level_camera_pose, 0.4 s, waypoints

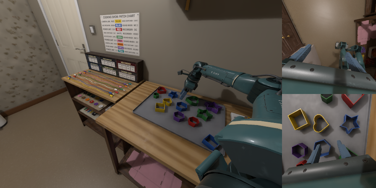R 276 392 583, -26 96 10, 38 1 92, 51. L -529 178 -62, 0 100 0, 85 0 53, 110. Base. Head -32 33. Camera 474, 0 55 84, 100 0 0
R569598396474596510538501592051 L368544234500600500585500553110 B500500500 E500500

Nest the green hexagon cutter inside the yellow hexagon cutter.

R535601416469593521558500582051
